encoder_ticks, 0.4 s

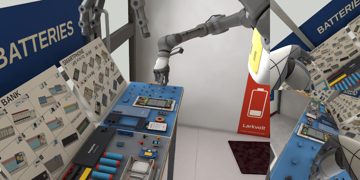R joints 33 66 -49 117 94 -54 -29, 494 -232 892, -16 7 -98, 26 97 2, 0, tips 18 40 123, 19 62 123, 7 47 73, -11 44 65. L joints 16 94 27 117 94 -94 33, 483 505 1346, 0 0 -100, -100 0 0, 104, tips 9 10 133, 25 -112 135, 6 -113 135, -11 -113 131. Torso joints 792. Base. Camera 299 1016 1464, 25 -87 -43, -96 -27 -1
2425,2798,1493,3382,3112,1434,1721,0,18,40,123,19,62,123,7,47,73,-11,44,65,2233,3119,2352,3376,3115,978,2420,104,9,10,133,25,-112,135,6,-113,135,-11,-113,131,792,0,0,2048

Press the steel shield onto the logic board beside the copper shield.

2516,2685,1443,3320,3078,1397,1758,0,18,44,120,19,59,122,7,47,72,-11,44,65,2234,3120,2352,3375,3116,977,2419,104,9,10,133,25,-112,135,6,-113,135,-11,-113,131,791,0,0,2048
